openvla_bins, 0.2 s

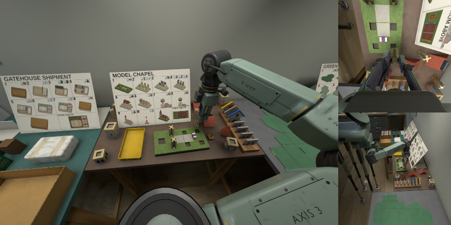R 154 17 533, 1 73 68, -15 -67 72, 21. Base. Head -5 43. Camera 1345, 0 -73 -68

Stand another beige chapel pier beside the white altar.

126 141 135 128 129 130 1 128 128 128 128 128
